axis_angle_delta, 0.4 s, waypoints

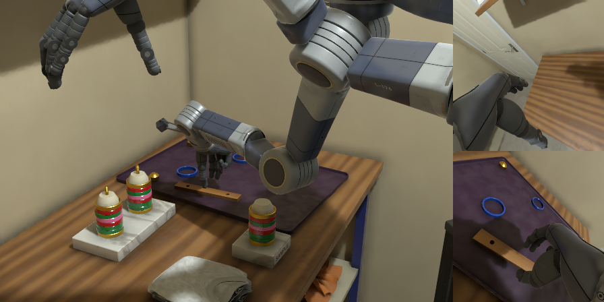R 214 -663 55, 0 0 -100, -66 -75 0, 42, tips 15 18 124, 24 75 125, 7 75 125, -10 40 66, -22 40 59. L 513 -38 538, 0 0 -100, -100 0 0, 96, tips 15 12 123, 21 -106 124, 4 -106 125, -13 -107 122, -28 -104 102. Base. Camera 571 643 721, -27 -88 -40, -95 30 -1

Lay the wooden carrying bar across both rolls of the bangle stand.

right position: 0.5 -1.2 -3.5; rotation: -0.96 -0.29 0.00 0.6; gripper: 4.2; thumb: 0.0 0.1 0.1; index: 0.0 0.0 0.0; middle: 0.0 0.0 0.0; ring: 0.0 0.0 0.0; little: 0.0 0.0 0.0
left position: 0.0 -0.1 0.0
base: 0.0 0.0 0.0
